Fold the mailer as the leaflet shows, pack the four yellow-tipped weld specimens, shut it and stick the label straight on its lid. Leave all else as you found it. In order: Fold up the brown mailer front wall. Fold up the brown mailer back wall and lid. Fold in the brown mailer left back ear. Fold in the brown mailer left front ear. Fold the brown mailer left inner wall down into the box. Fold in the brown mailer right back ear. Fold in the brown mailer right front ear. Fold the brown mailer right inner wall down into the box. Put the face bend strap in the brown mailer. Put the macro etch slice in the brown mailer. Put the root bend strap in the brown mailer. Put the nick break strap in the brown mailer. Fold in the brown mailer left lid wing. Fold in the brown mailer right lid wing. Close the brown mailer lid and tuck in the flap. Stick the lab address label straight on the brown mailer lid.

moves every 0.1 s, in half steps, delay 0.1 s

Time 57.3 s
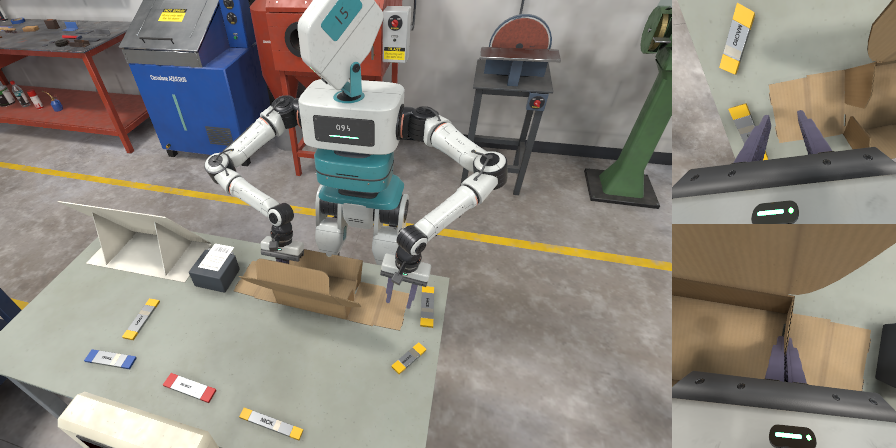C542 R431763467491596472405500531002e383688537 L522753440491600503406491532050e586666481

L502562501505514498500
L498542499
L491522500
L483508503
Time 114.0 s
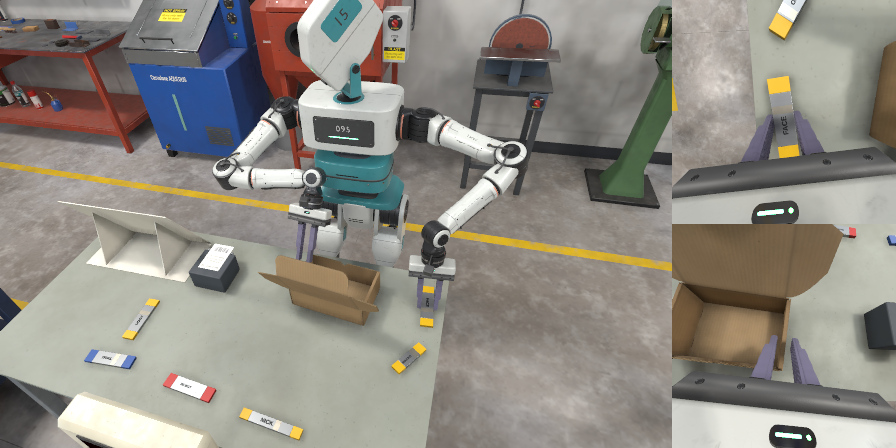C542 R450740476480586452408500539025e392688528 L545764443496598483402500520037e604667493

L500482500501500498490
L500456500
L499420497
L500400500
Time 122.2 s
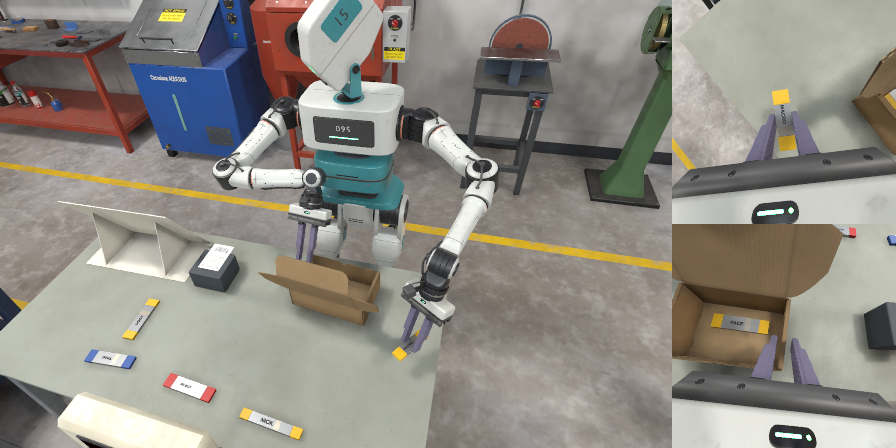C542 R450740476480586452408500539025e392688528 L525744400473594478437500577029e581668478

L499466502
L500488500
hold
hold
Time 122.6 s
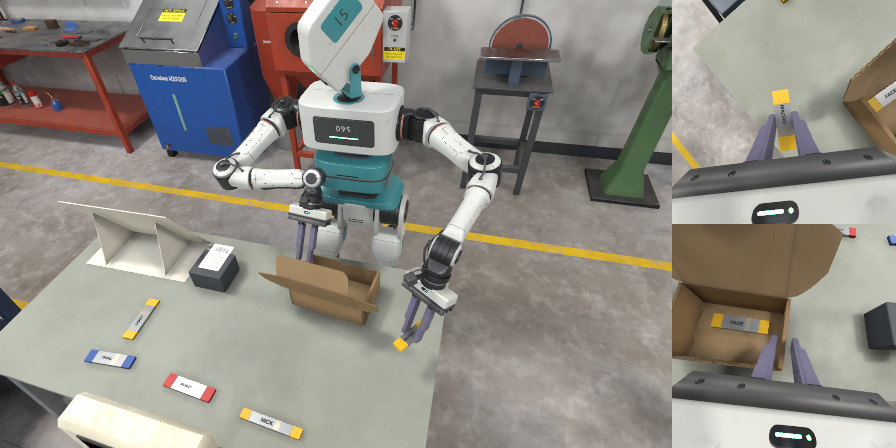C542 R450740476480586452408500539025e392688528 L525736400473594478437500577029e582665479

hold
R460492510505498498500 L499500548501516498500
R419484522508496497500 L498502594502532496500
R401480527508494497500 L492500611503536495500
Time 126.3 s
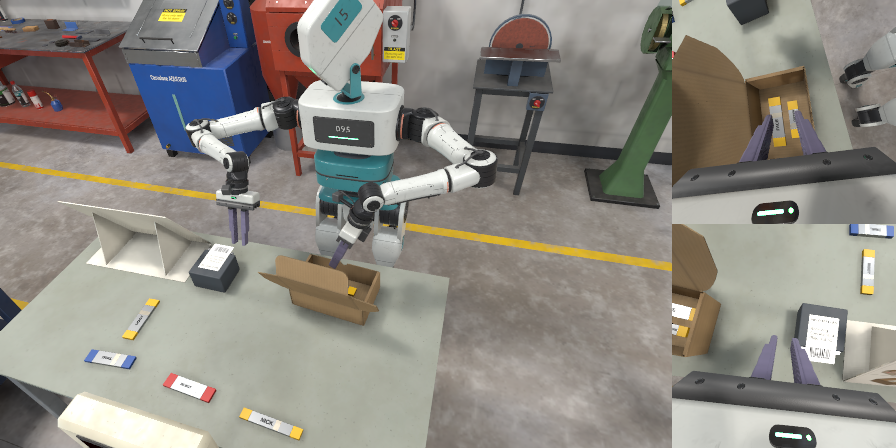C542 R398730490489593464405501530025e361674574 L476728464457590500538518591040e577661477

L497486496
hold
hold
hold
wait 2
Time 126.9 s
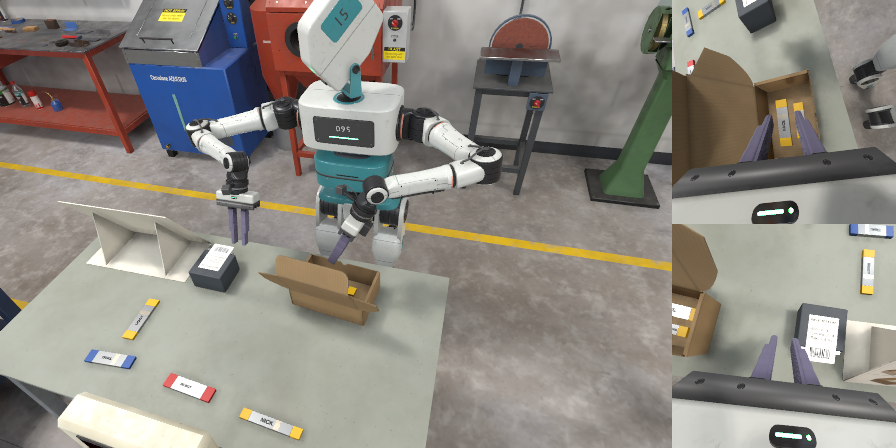C542 R398730490489593464405501530025e361674574 L476725464454589497537523590040e581660479

L501502498
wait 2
L500500500
hold
B500500498
B501500494
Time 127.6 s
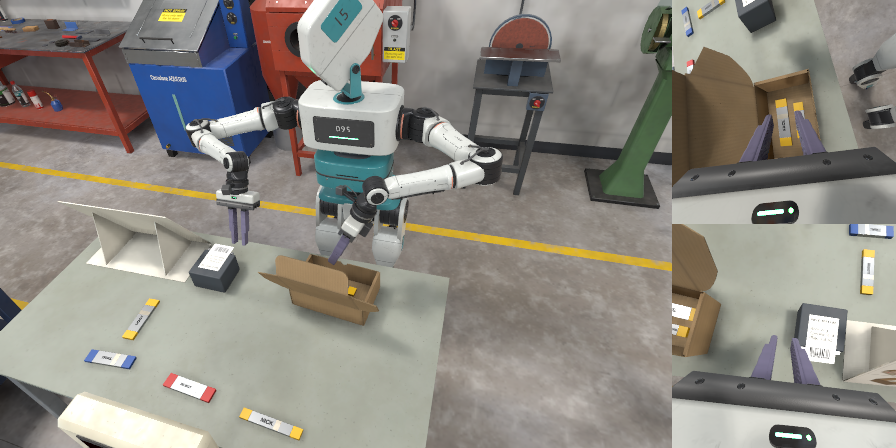C542 R398730490489593464405501530025e361674574 L476726464454589497537523590040e581660479

B502500487
B502500480
R497500501 L497500501 B503500473
B504500466
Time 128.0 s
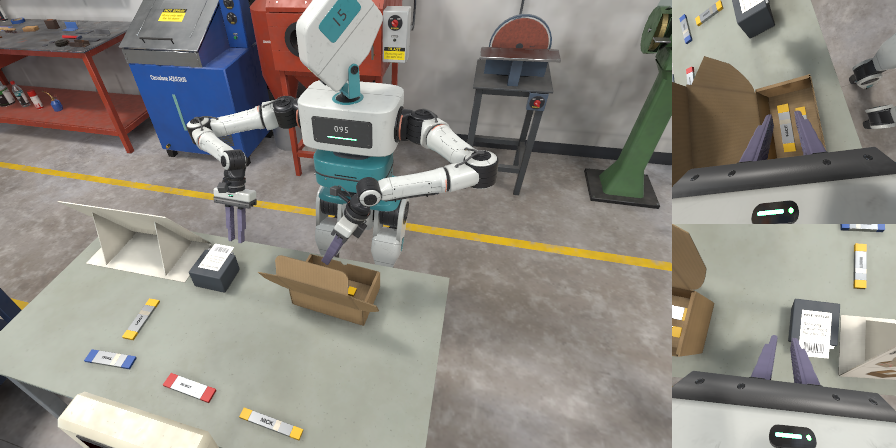C542 R394730494488593465406501535025e361674578 L470726464454589499542523588040e577660475

B505500460
B505500454
R499500502500502500500 B506499448
B506499443
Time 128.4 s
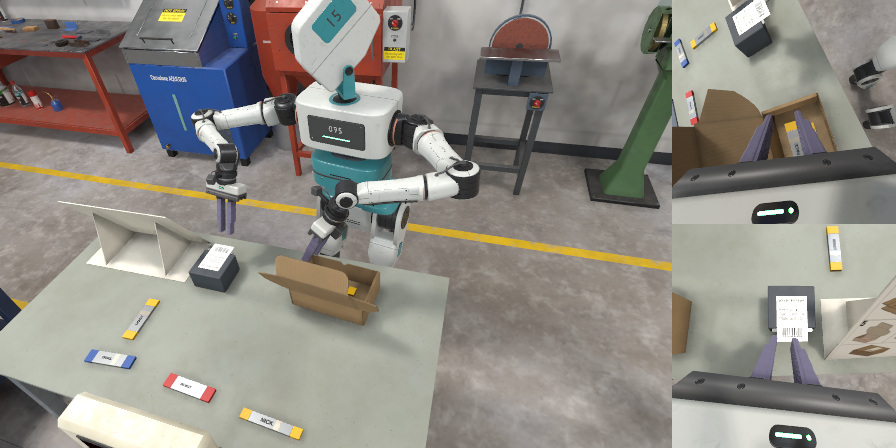C542 R383730506483593467411501546025e361674593 L455726467454589505553523582040e563660465

B507500438
B507500433
L500500500 B508499429
L497500501 B509499426
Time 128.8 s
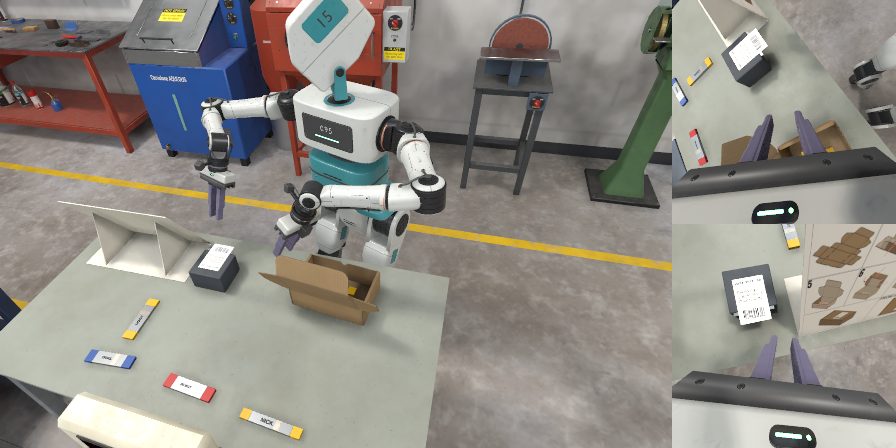C542 R369730527477593471423501563025e365674616 L432726475456589514567523570040e539660452

B509500423
B509500420
R502500501 B509499419
B509499417
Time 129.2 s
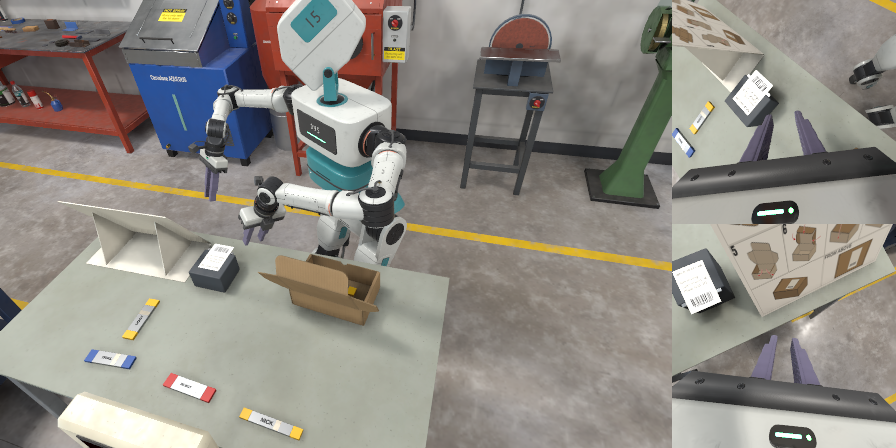C542 R358730556471593477440501580025e375674643 L407726490460589524582523552040e506660443

B509499416
B510499416
B510499417
B509499418
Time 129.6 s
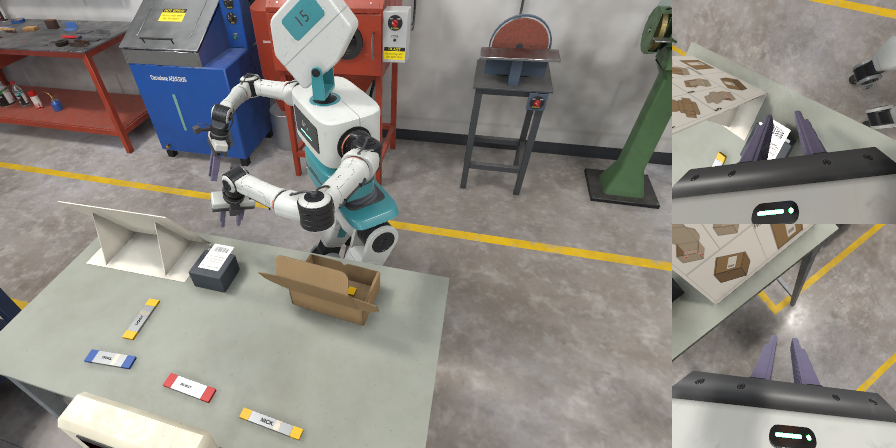C542 R355730589466593485462501592025e393674669 L385726513468589533593523530040e469660442

B509500419
B509500421
B508499424
B508499428
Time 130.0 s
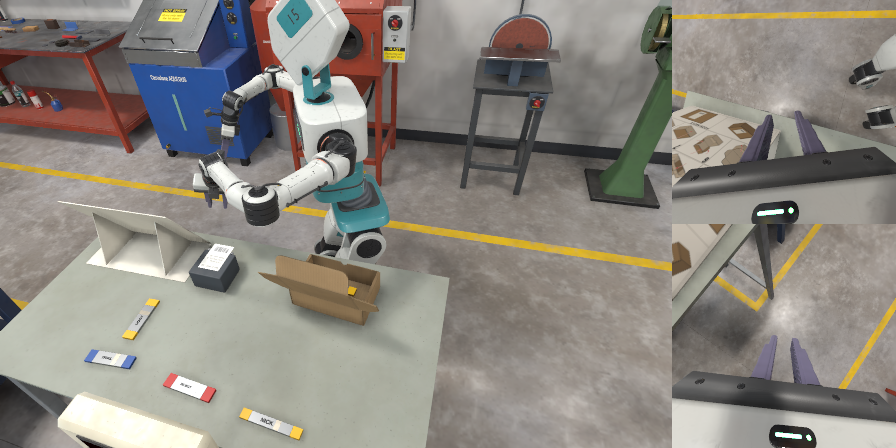C542 R359730620463593494486501599025e416674688 L370726538477589540597523506040e434660450

B508500431
B507500435
B507499440
B506499445
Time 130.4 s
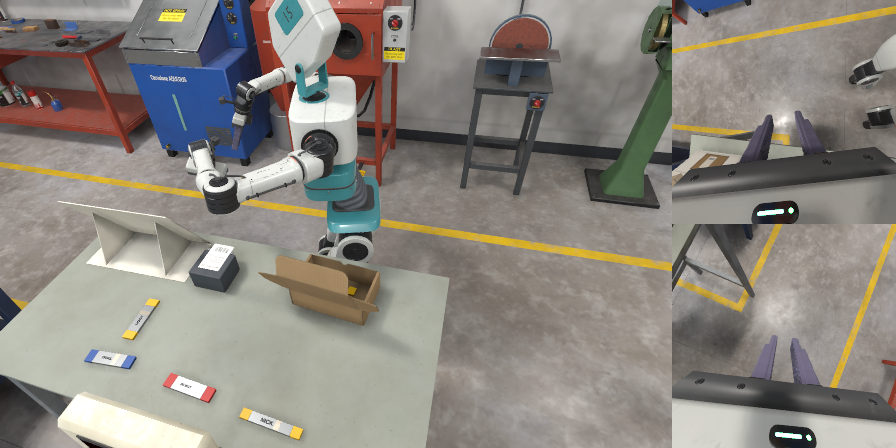C542 R369730644463593502506501600025e439674700 L363726563485589544596523486040e406660463

L500500500 B506500451
B505500457
B504500463
R498500499 L501500498 B503500469
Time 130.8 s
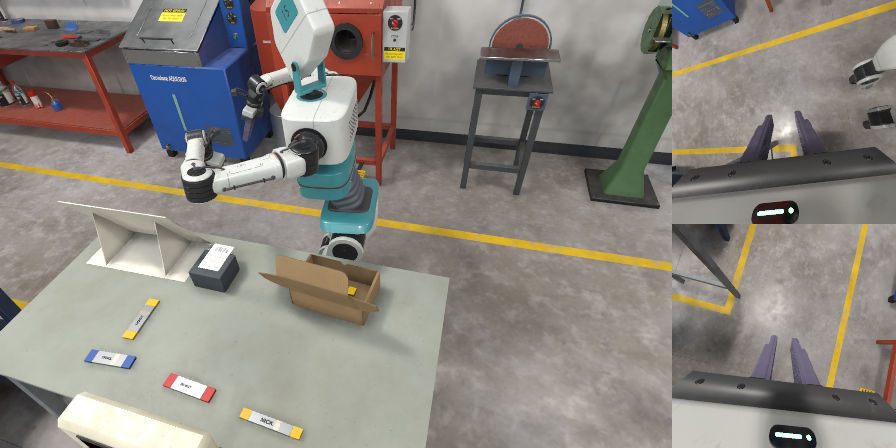C542 R378730660463593507520501598025e457674706 L361726580492589545593523473040e389660477

B503500475
B502500482
R498500499 L498500499 B501500490
hold
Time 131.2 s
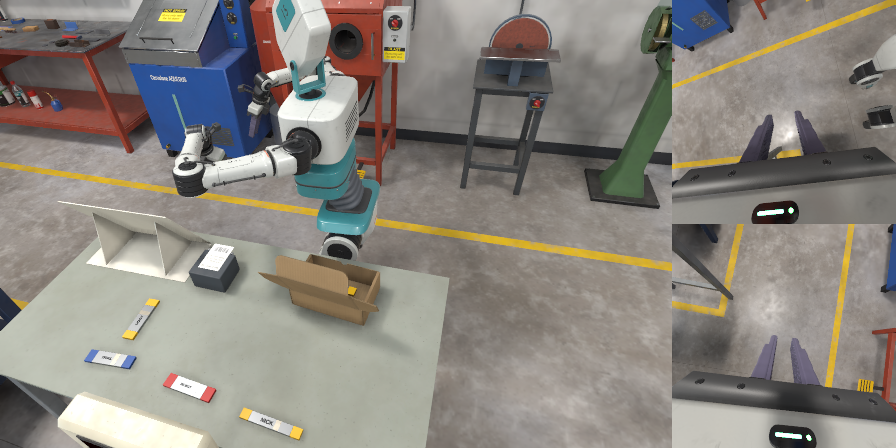C542 R384730667464593509527501596025e466674707 L361726589495589546591523466040e380660484

hold
hold
hold
L505500494499496497535
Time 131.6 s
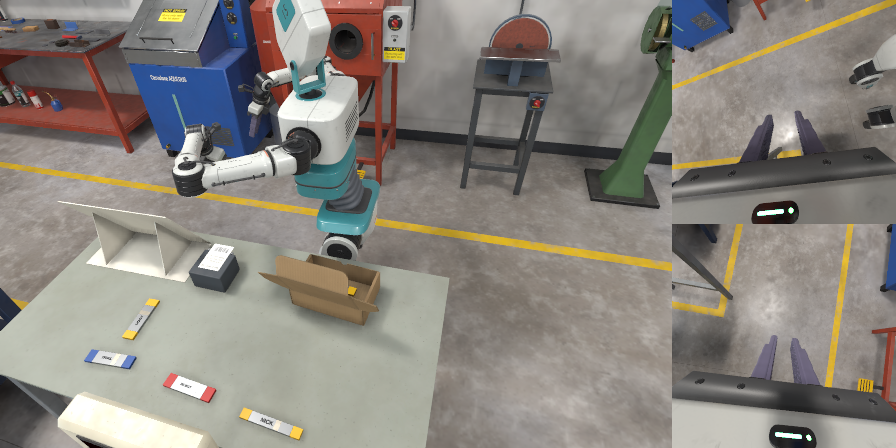C542 R384730667464593510527501596025e467674707 L361726589495589546591523466040e380660484

L529504463496478489500
L554508428494458480500
L566508411493448477500
L567508410491446476500
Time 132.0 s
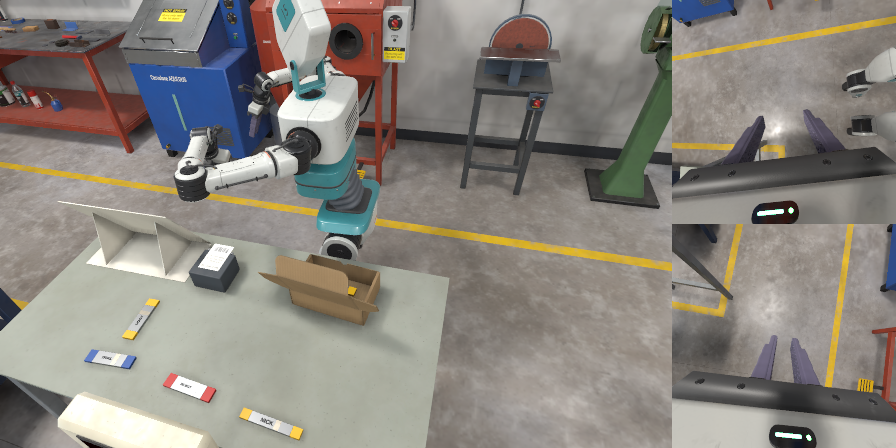C542 R384730667464593510527501596025e467674707 L368727578494591542598513486075e383660478

L560510409491450476500
L553510406492454479500
L532510404491448481500
L507512404490442478500e560502447
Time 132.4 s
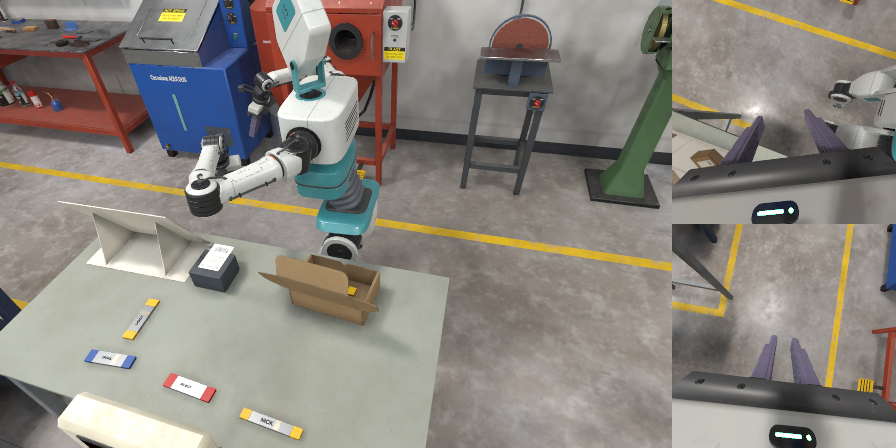C542 R384730667464593509527501596025e467674707 L380728558494594535597497523075e395661462

L485514400490440478500
L473514397490442480500
L470514393490444484500
L471514392489444486500
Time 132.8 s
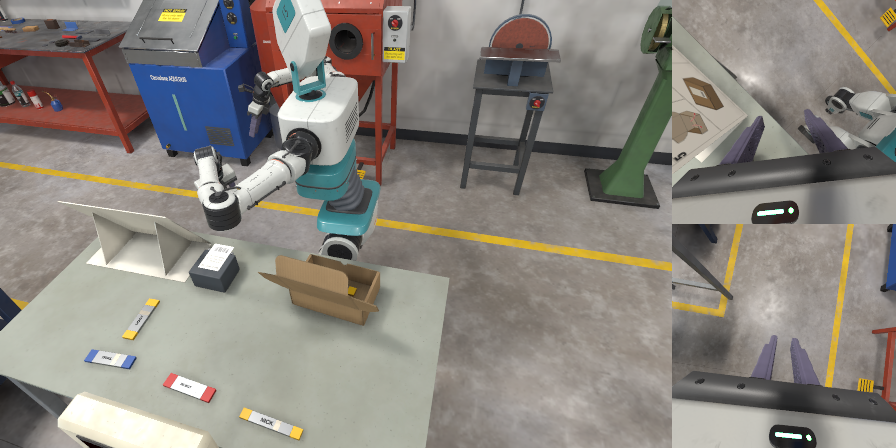C542 R384730667464593509527501596025e467675707 L377731536495596526576487563075e408663451

L471514392491442487500
L469514393491442487500
L469512393490444489500
L469512393489444490500
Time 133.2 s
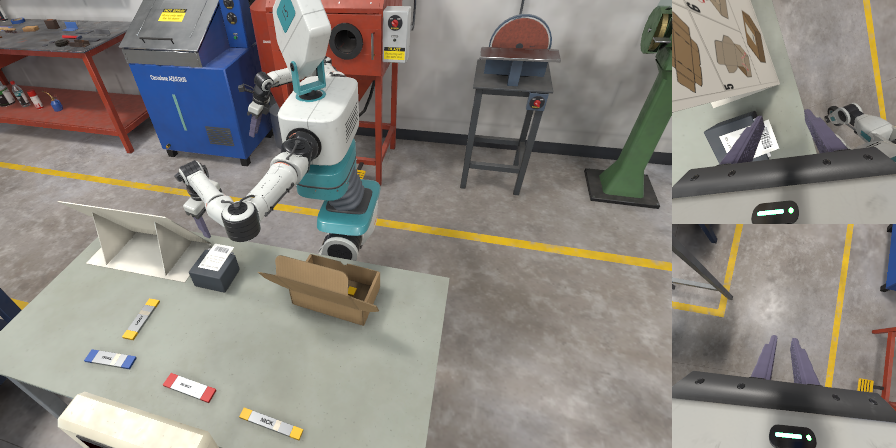C542 R384730667464593510527501596025e467675707 L370734513496598518540485590075e421667444

L469514393490442493500
L469514393489442495500
L469512393489442495500
L470512395491442496500
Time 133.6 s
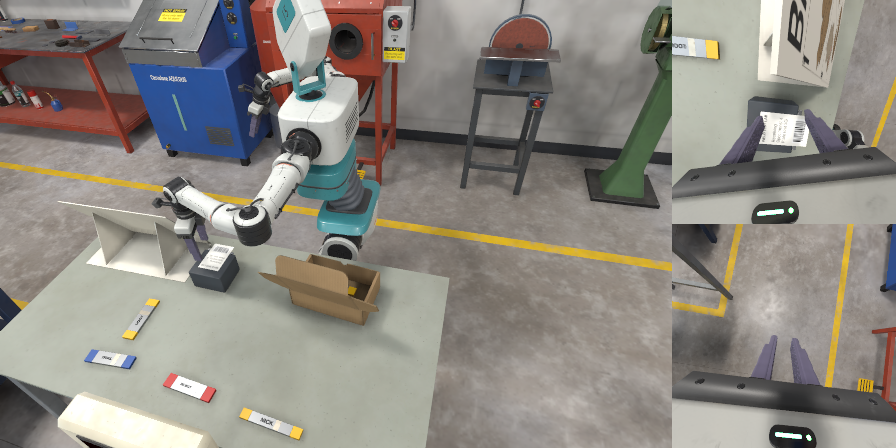C542 R384730667464593510527501596025e467675707 L363737489495600509497491600075e428669441

L470512393490440498500
L470512395489440499500
L462510407488440501500
L451510420488440501500
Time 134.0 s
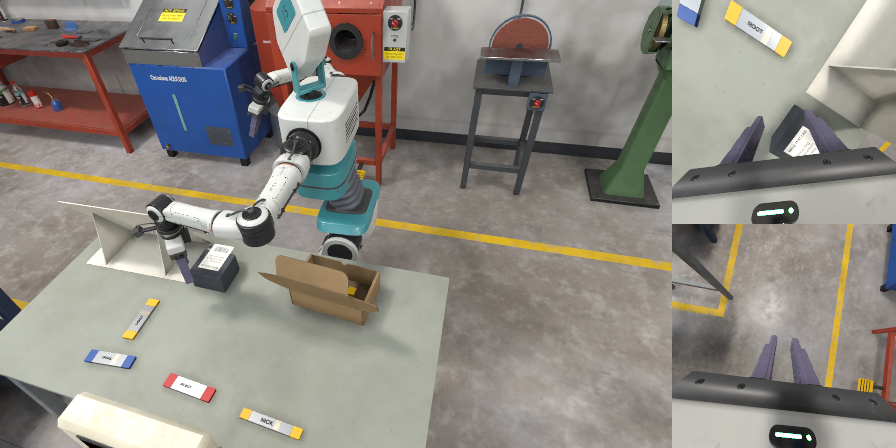C542 R384730667464593510527501596025e466675707 L356740466495600500453498588075e430669441

L430510432490444502500e445488518
L414510444492448503500e425484529
Re499496502 L402508454491448505500e411482540
L399506461490444507500
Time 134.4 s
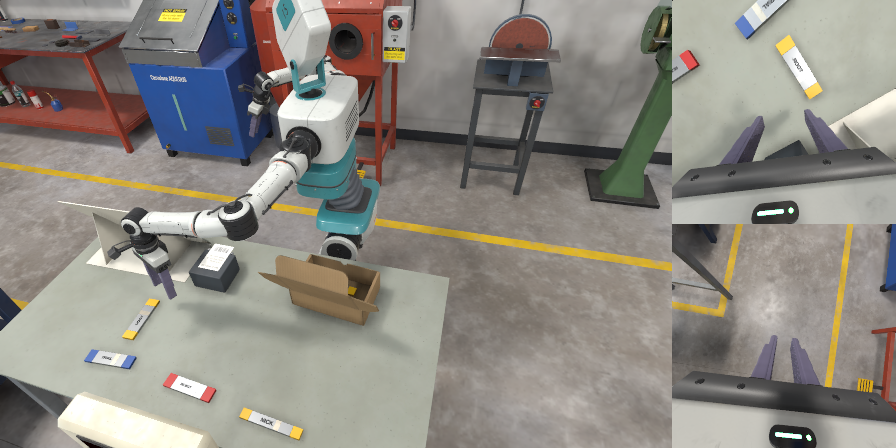C542 R384730667464593510527500596025e467674707 L341742452497600492421502561075e419667445

L405502467489444510500
L424508473489450508500
L445514481492470507500
L467518491496490503500
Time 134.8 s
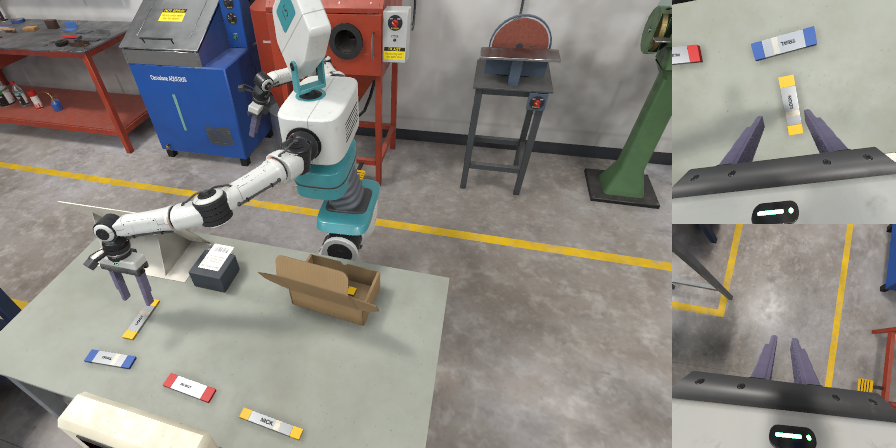C542 R384730667464593510527501596025e466674707 L322743445496599484403501526075e401665456

L484514497
L492508498
hold
hold
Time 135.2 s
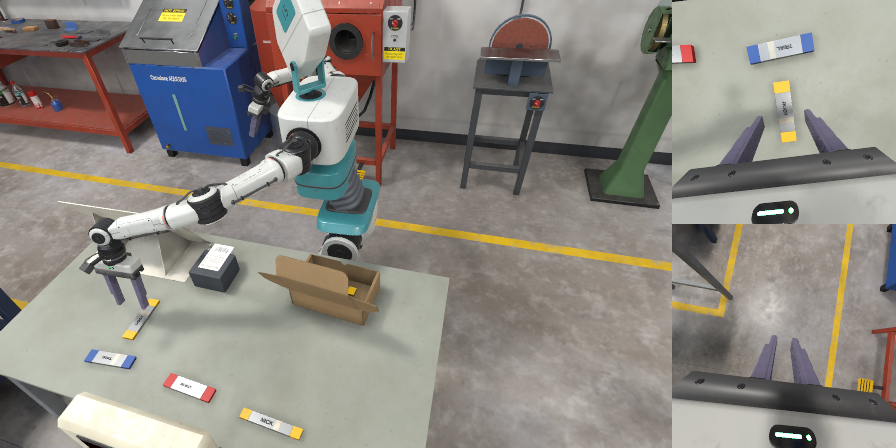C542 R384730667464593510527501596025e467674707 L319746444496599483403500524075e396666461

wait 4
L500498500
hold
hold
hold
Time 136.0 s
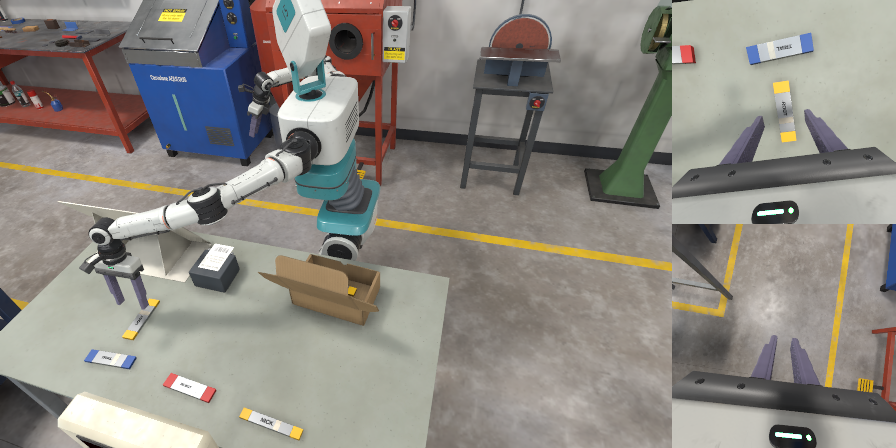C542 R384730667464593510527501596025e467674707 L319746444496598483403500525075e396666461

L499548497499500502488
L497594496
L497596496
L497568501
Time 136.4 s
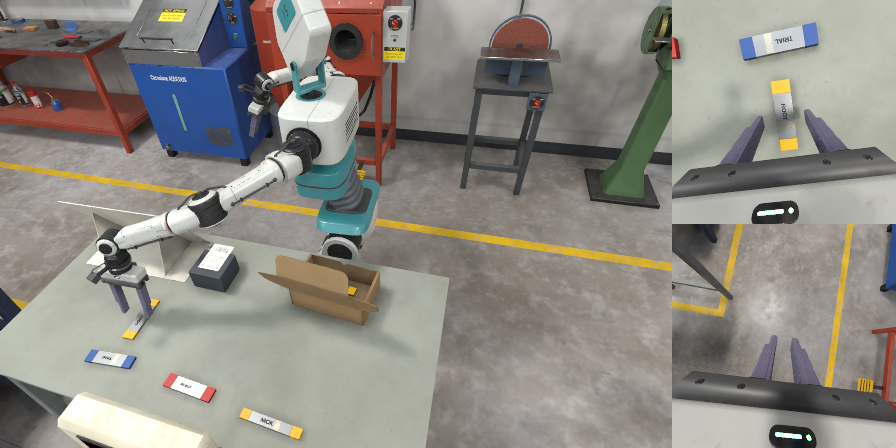C542 R384730667464593510527501596025e467674707 L319759444496598483403500525075e394670462

L499534502
hold
L500504500
L500504500502500501460
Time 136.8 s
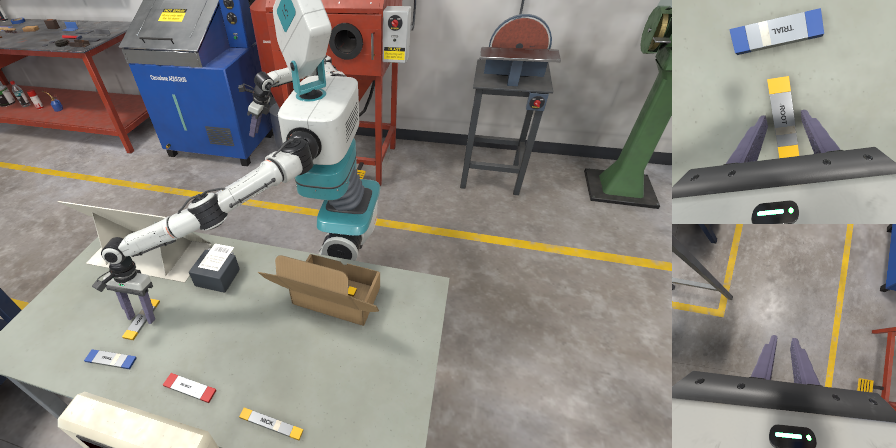C542 R384730667464593510527501596025e467674707 L319764444495598483403500525063e392674465

L500504500502500501460
L497504501500500500460
L497504501500500500490
L497500501499500502490
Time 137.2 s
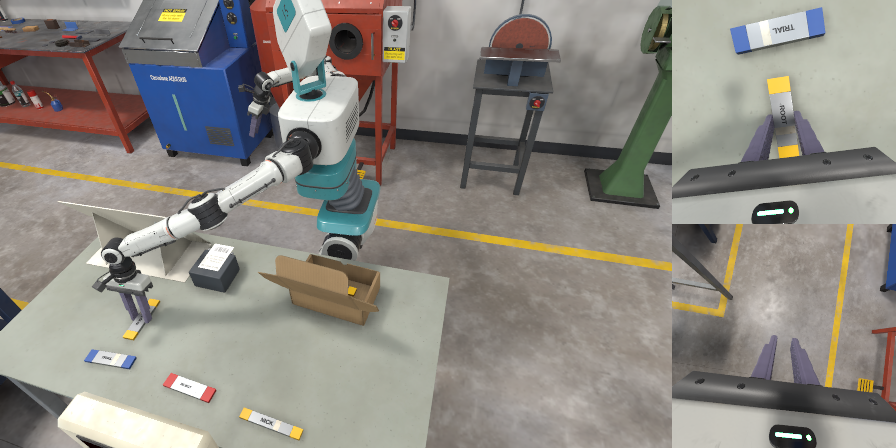C542 R384730667464593510527501596025e467674707 L319764444496598483403500525037e393675465

L497482501499502502490
L497456501
L500422500500500500500
L500398500
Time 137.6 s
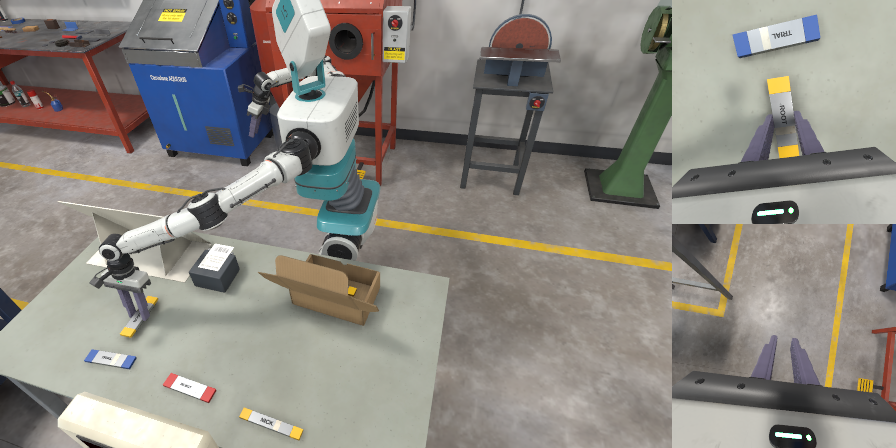C542 R384730667464593510527501596025e467674707 L319759444495598483403500526037e394672463

L500396500
L502410501
L502438501
L500466500
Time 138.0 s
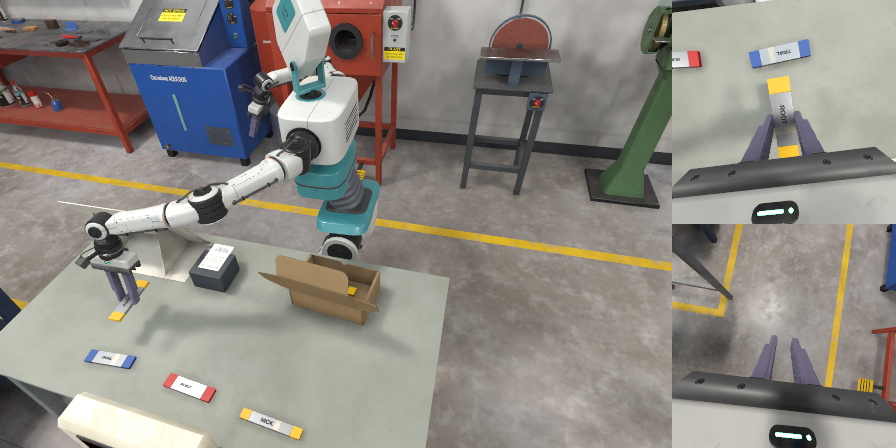C542 R384730667464593510527501596025e467674707 L319739444495598483403500525037e397665460

L500486500
hold
hold
hold
R528470491499500497500
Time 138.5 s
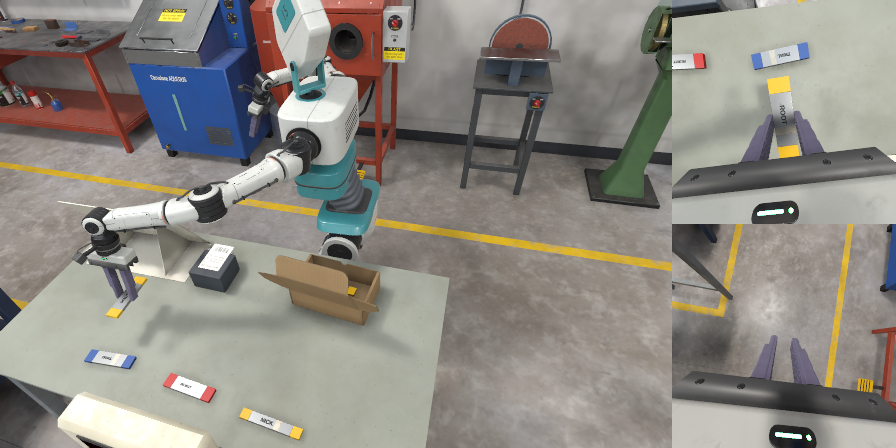C542 R384730667464593510527501596025e467674707 L319736444495598483403500525037e397664460

R554442483499500493500
R559436481499500493500
R552446483499500493500
R537462491499500493500
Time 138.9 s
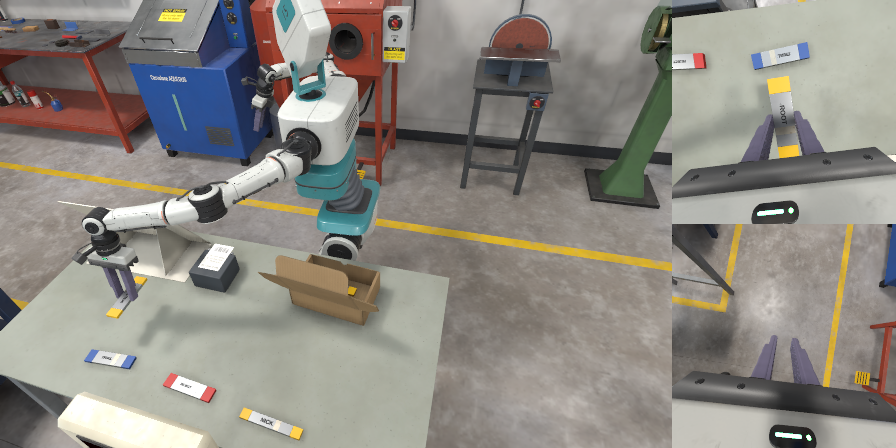C542 R392720664467594509527500596025e469671708 L319736444495598483403500525037e397664460

R520480494
R508492497
R503498499
hold
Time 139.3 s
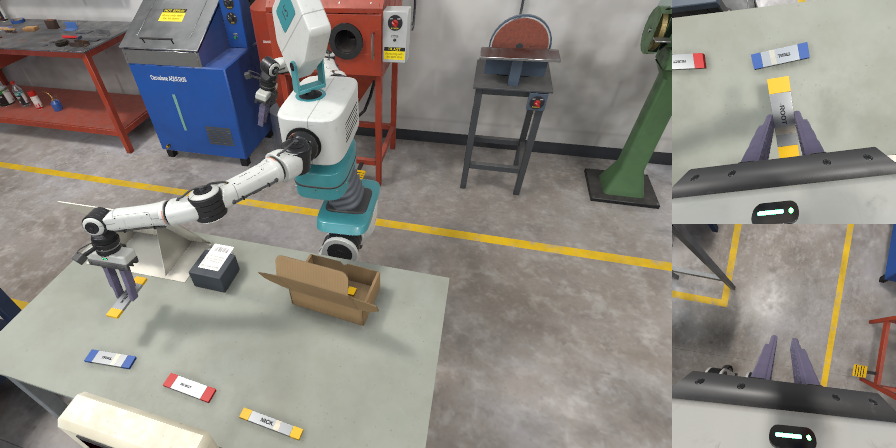C542 R397715663470595509527500596025e470669708 L319736444495598483403500525037e397664460

hold
hold
hold
R502500501
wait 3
B498500504
B491500517
B481499534
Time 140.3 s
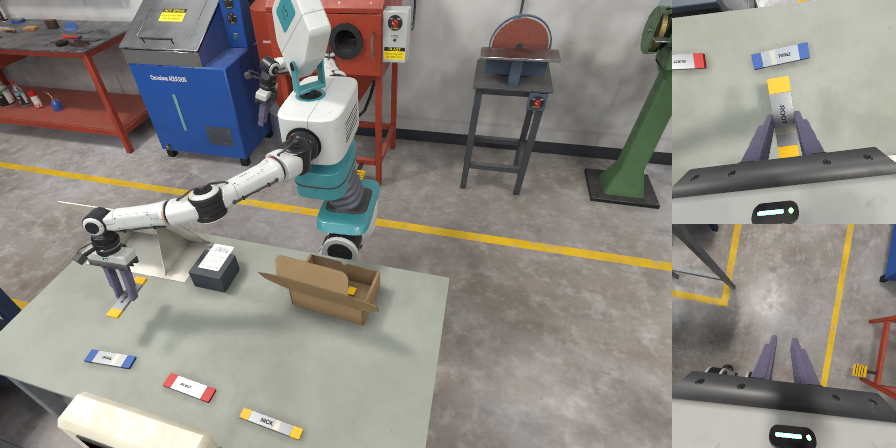C542 R397715662470595508527500596025e470669708 L320736443495598483403500525037e398664459

L505496494 B472499549
R504498497 L507496494 B467499559
R501498498500498500500 B464498564
R498500499 B464498564
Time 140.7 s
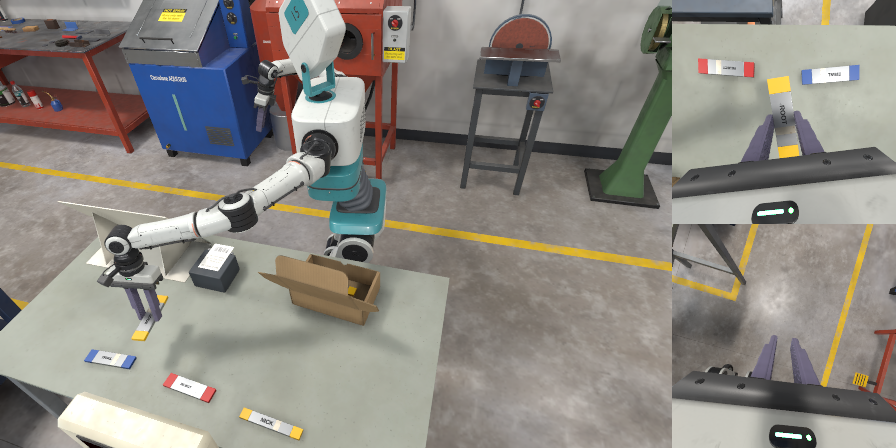C542 R396715648469595504514500599025e462669703 L349736420498598483401500512037e424664447

L501494503500498500500 B468498559
B474498548
R498502504 B482499532
L494496504 B492500515
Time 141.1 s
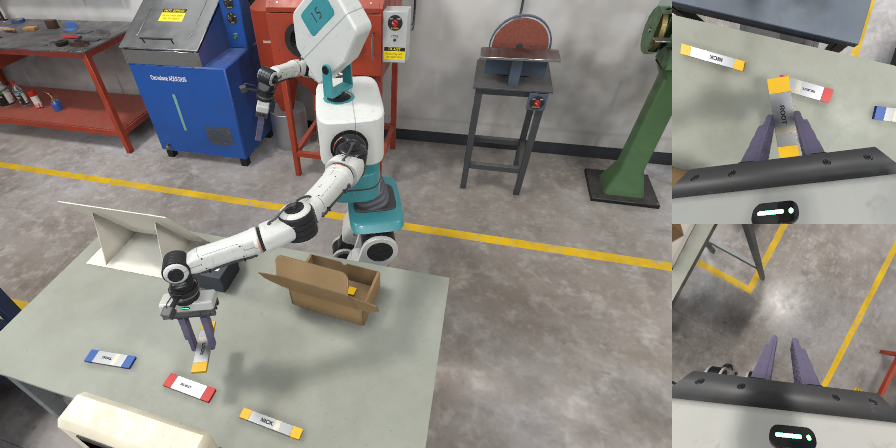C542 R398715629469595499495500600025e452669696 L392736397501599483400499493037e461664437

R500502504500502500500 L493498506498502499500 B499500505
L494500504 B502500505
B501500510
B500500516
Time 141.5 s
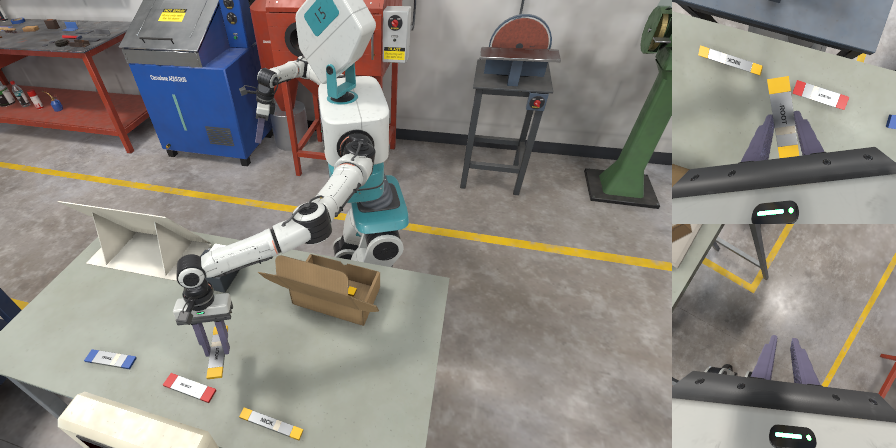C542 R398715627469595498493500600025e450669694 L399736394501598482400500491037e467664436

B500500521
R500500500 L501496498 B501500526
R498500499 B501500531
L502496501 B500500536
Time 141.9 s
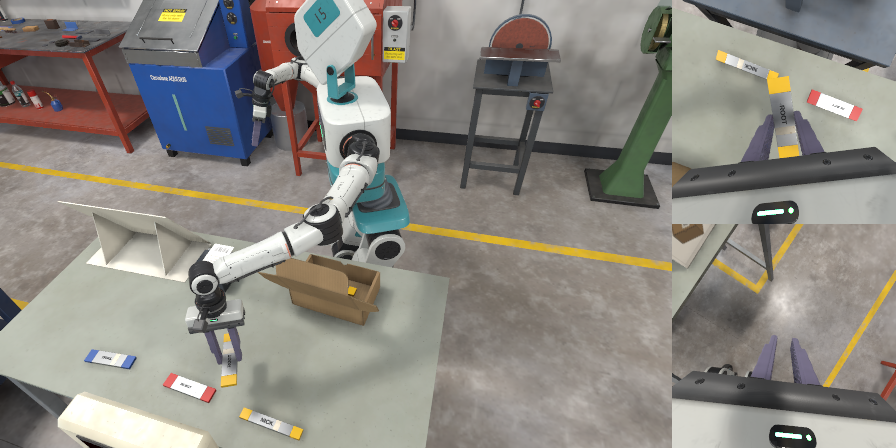C542 R394715620469595496486500599025e442669690 L409736388502598482401500484037e475664433

B500500541
B501500545
R500500500 B501500549
L500498500 B501500553
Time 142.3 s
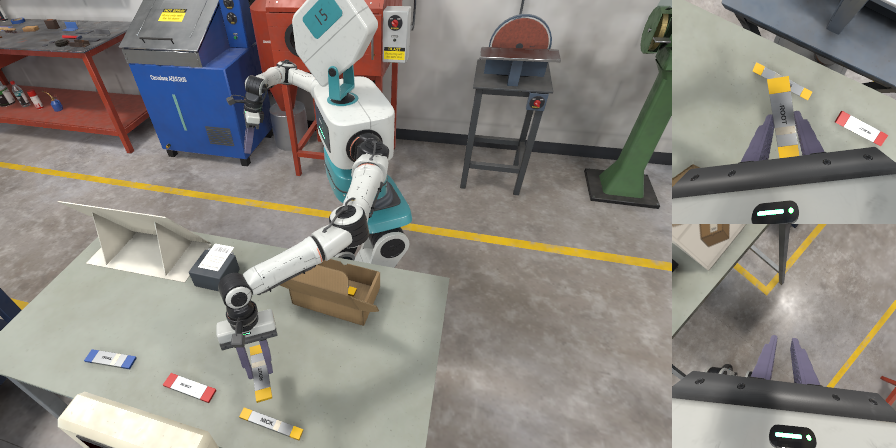C542 R388715606470595492475500597025e427669682 L432736377505598483404500473037e491664431

B502500557
L503496499 B502500560
R500500500 B502500564
L502496501500498500500 B501500567
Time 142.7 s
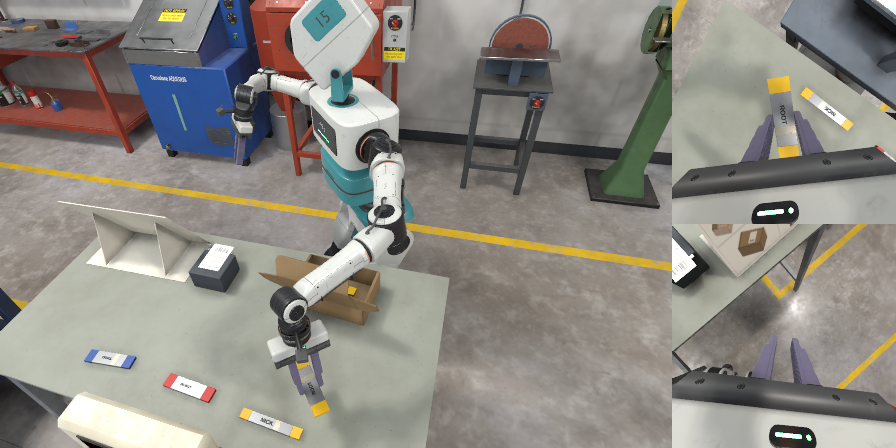C542 R383715585472595487458500591025e408669666 L465736367507598484410500457037e514664430

B501500570
B502501573
R500500500 B502500576
R499500497500498500500 B502500578
